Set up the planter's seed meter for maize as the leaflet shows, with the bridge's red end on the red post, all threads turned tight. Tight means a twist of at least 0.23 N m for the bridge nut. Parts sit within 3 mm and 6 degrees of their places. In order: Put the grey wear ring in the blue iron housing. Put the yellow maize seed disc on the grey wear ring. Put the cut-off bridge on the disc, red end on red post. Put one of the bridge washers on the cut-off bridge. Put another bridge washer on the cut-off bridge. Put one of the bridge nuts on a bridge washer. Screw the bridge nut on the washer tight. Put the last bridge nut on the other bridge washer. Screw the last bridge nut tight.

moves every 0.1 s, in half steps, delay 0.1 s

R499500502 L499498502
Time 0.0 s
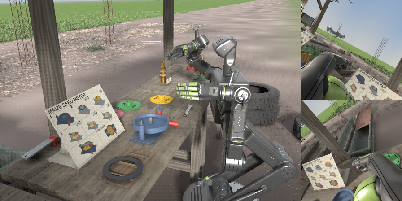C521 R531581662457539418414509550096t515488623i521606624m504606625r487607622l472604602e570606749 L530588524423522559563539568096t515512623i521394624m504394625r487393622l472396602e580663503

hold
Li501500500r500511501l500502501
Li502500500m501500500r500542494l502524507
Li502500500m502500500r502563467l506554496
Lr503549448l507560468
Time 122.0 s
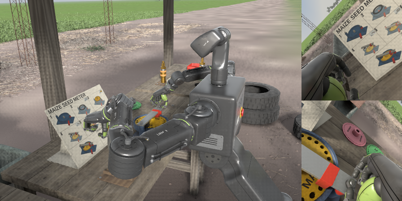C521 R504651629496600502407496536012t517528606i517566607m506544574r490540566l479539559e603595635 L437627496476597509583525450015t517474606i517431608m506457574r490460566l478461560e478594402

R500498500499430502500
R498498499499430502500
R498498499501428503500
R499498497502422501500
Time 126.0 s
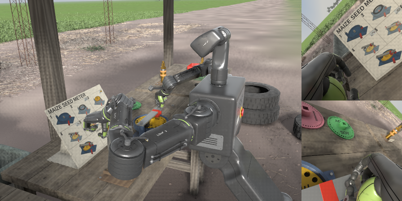C521 R504651629497600509477491597005t518532607i519560608m507545562r490542556l478541551e577593638 L436627495476597509583526450015t517474606i517431608m506457574r490460566l478461560e478595403

R501502498499612497500e389454473
R503502499499604497500t500506497i501494497r500501500e408444467
R503502499498588499500t500501500i500499500r500500499e434450469
R503500499498562499500t500498500i500502500r500499500e459466478
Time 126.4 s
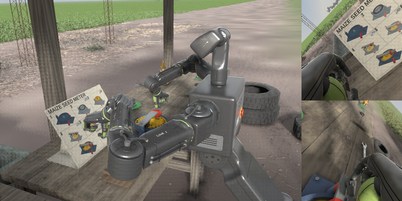C521 R505651629505600508555491583005t518532607i518560608m507545562r490542556l478541551e554584633 L436627495476597509583525450015t517474606i517431608m506457574r490460566l478461560e478595403

R502500501498530499500t500495500i500504500r500499500
Rt500494501i499506499m500499502r500499502l500499501
R504500499499502502500t500495500i499505500m500499506r500501504l500499503
R503498499t500499500m500500507r500500504
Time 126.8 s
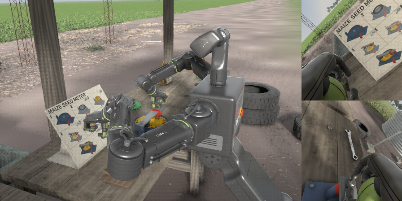C521 R505652629508600506576490565012t518528607i518564608m507545563r490541557l478541551e548580631 L436627496476597509583525450015t517474606i517431608m506457574r490460566l478461560e478595403

Rt500501499m500500506r500499503l501499506
Rm500500506r500498504
Rl500500503
Rr500500502l500500502
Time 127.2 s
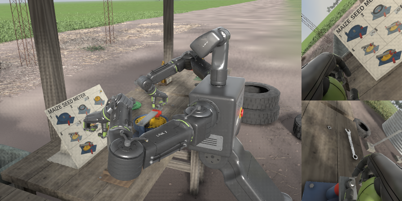C521 R505652629507600506576491564014t518527606i518567608m507544571r490540562l479539557e549580631 L436627496476597509583525450015t517474606i517431608m506457574r490460566l478461560e478595402

R500498500r500500502
Rr500500502
hold
R503500499m500500501r500501501
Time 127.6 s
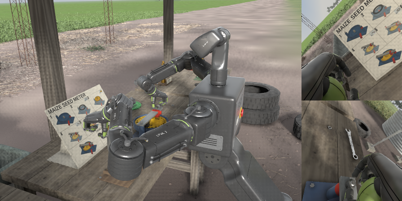C521 R504651629507600506576491564013t518527606i518567608m507544574r490540565l478539559e549580631 L436627496476597509583525450015t517474606i517431608m506457574r490460566l478461560e478595402

R503500499500496500500
R502498501500478500500
R502498501500456500500
R504498501500430500500e539486511
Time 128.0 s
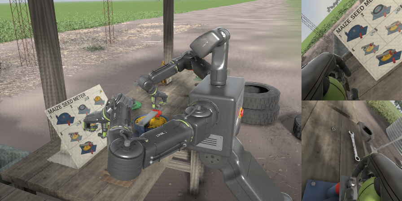C521 R504652629506600506568491572013t518527606i518567608m507544574r490540566l478539559e549580631 L436627496476597509583525450015t517474606i517431608m506457574r490460566l478461560e478595402

R503498503500408500500
R501496503500400500500
R501498503500398500500e600524528
R501498503500398500500e618550525
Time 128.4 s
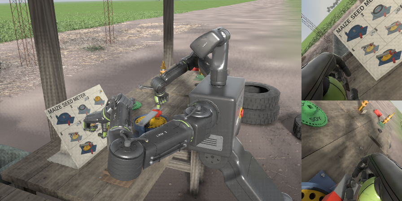C521 R504652629501600508508492599013t518527606i517567608m507544574r490540566l478539559e561579634 L436627495476597509583525450015t517474606i517431608m506457574r490460566l478461560e478595402

R501500503500398500500e635566518
R501498504502398501500
R501498504501400503500
R499498502499406502500
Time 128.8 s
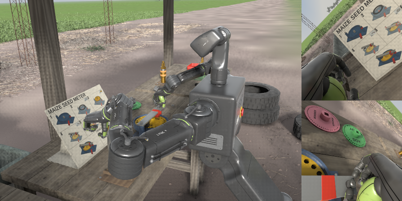C521 R504652630495600507437492577013t518527606i517567608m507544574r490540566l478539559e588590638 L436627496476597509583525450015t517474606i517431608m506457574r490460566l478461560e478595402

R499498502500416500500
R497498501500422500500
R497498501497428501500
R499498502497434501500
